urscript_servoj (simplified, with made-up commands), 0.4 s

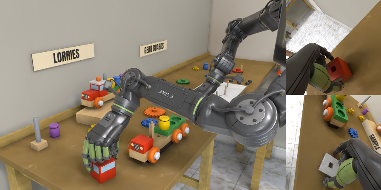R joints 41 70 -88 133 14 -45 56, 311 -189 814, 0 0 -100, 84 54 0, 43, tips 15 7 124, 15 87 125, 6 43 74, -10 40 66, -22 39 59. L joints 49 15 -48 68 6 -91 80, 615 193 846, 0 0 -100, -68 -74 0, 40, tips 15 -9 124, 15 -85 126, 7 -44 74, -10 -40 66, -22 -39 60. Torso joints 455. Base. Camera 463 780 1244, 8 -94 -34, -100 -8 1
right: servoj([0.7118, 1.2154, -1.5323, 2.3229, 0.2415, -0.7901, 0.9764])
right: rq_move(141)
right: set_thumb([0.015, 0.007, 0.124])
right: set_index([0.015, 0.087, 0.125])
right: set_middle([0.006, 0.043, 0.074])
right: set_ring([-0.010, 0.040, 0.066])
right: set_little([-0.022, 0.039, 0.059])
left: servoj([0.8621, 0.2556, -0.8377, 1.1865, 0.1091, -1.5889, 1.3941])
left: rq_move(148)
left: set_thumb([0.015, -0.009, 0.124])
left: set_index([0.015, -0.085, 0.126])
left: set_middle([0.007, -0.044, 0.074])
left: set_ring([-0.010, -0.040, 0.066])
left: set_little([-0.022, -0.039, 0.060])
set_torso([0.455])
set_base([0.000, 0.000, 0.0000])

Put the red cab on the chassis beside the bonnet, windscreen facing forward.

right: servoj([0.7084, 1.2139, -1.5339, 2.3187, 0.2382, -0.7874, 0.9774])
right: rq_move(185)
right: set_thumb([0.015, 0.011, 0.124])
right: set_index([0.015, 0.082, 0.125])
right: set_little([-0.021, 0.039, 0.059])
left: servoj([0.8634, 0.2547, -0.8374, 1.1847, 0.1094, -1.5888, 1.3932])
left: rq_move(167)
left: set_thumb([0.015, -0.014, 0.124])
left: set_index([0.015, -0.079, 0.126])
left: set_middle([0.007, -0.044, 0.073])
left: set_little([-0.021, -0.039, 0.060])
set_base([0.000, 0.000, 0.0001])
